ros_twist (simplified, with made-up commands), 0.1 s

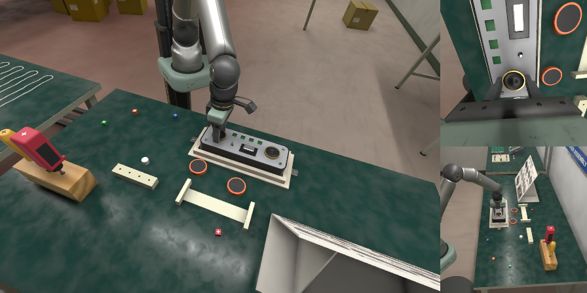R 542 -121 66, 0 0 -100, 61 -80 0, 48. Base. Camera 933 -393 550, -53 38 -76, 52 85 6

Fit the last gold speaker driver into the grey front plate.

twist: {linear: {x: 0.001, y: 0.000, z: -0.021}, angular: {x: 0.00, y: 0.00, z: 0.00}}
gripper: {position: 0.038}
cmd_vel: {linear: {x: 0.000, y: 0.000}, angular: {z: 0.00}}
